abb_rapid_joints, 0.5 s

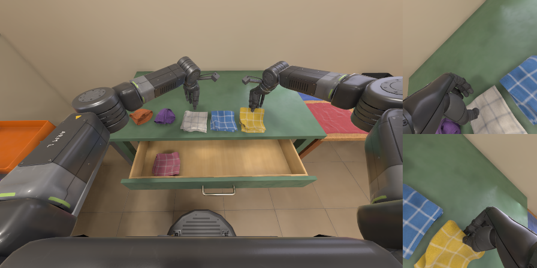R joints 93 35 -110 64 88 -55 32, 616 -262 922, -26 -1 -97, 97 1 -26, 0, tips 15 35 125, 22 49 125, 3 49 127, -12 47 122, -27 49 109. L joints 82 8 -85 55 63 -70 47, 625 29 938, -21 1 -98, -98 4 21, 35, tips 15 -22 125, 21 -71 126, 4 -72 125, -12 -72 121, -28 -74 109. Torso joints 333. Base. Head 0 52. Camera 77 -2 1417, 60 0 -80, 0 -100 0
T_ROB_R: MoveAbsJ [93.4,34.6,-110.4,64.1,88.1,-54.8,32.2], vmax, fine, tool0;
T_ROB_R: g_MoveTo 0.0;
T_ROB_R: Set_thumb [15.4,35.2,125.4];
T_ROB_R: Set_index [22.0,48.6,125.1];
T_ROB_R: Set_middle [2.6,49.0,126.6];
T_ROB_R: Set_ring [-12.2,46.7,121.9];
T_ROB_R: Set_little [-27.2,49.2,109.3];
T_ROB_L: MoveAbsJ [82.2,8.4,-85.0,54.7,62.8,-70.4,46.9], vmax, fine, tool0;
T_ROB_L: g_MoveTo 34.6;
T_ROB_L: Set_thumb [14.8,-22.0,124.8];
T_ROB_L: Set_index [21.1,-71.5,125.5];
T_ROB_L: Set_middle [4.1,-71.6,125.4];
T_ROB_L: Set_ring [-12.5,-71.7,121.4];
T_ROB_L: Set_little [-27.5,-73.6,109.3];
Set_torso [333.1];
Set_base [0.0,0.0,0.0];
Set_head [0.0,51.9];

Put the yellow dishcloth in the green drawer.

T_ROB_R: MoveAbsJ [96.3,36.5,-111.0,68.2,88.2,-56.6,34.0], vmax, fine, tool0;
T_ROB_R: Set_thumb [19.1,69.6,109.4];
T_ROB_R: Set_index [19.3,32.3,117.4];
T_ROB_R: Set_middle [4.7,37.8,120.4];
T_ROB_R: Set_little [-27.2,49.7,109.2];
T_ROB_L: MoveAbsJ [81.9,8.0,-85.1,54.0,62.5,-70.3,47.5], vmax, fine, tool0;
T_ROB_L: g_MoveTo 34.3;
T_ROB_L: Set_thumb [15.0,-21.8,124.8];
T_ROB_L: Set_middle [4.1,-71.7,125.4];
T_ROB_L: Set_ring [-12.5,-72.7,121.3];
T_ROB_L: Set_little [-27.5,-74.6,109.3];
Set_torso [334.4];
Set_base [0.1,-0.2,0.0];
